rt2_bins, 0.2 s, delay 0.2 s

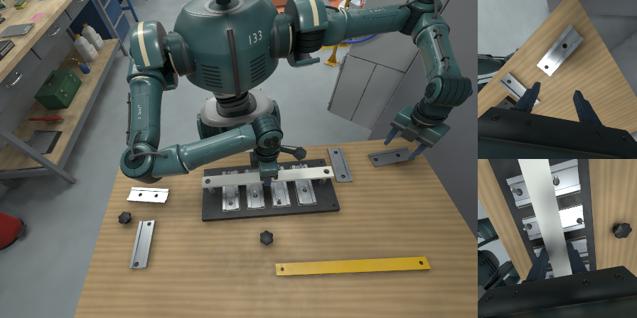R 343 43 996, 0 0 -100, 99 -11 0, 35. L 347 445 1025, 0 0 -100, 87 50 0, 64. Base. Camera 679 -38 1601, -57 1 -82, 15 98 -9

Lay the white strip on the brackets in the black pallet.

0 128 128 126 127 128 129 198 128 128 128 128 128 128 106 128 128 128
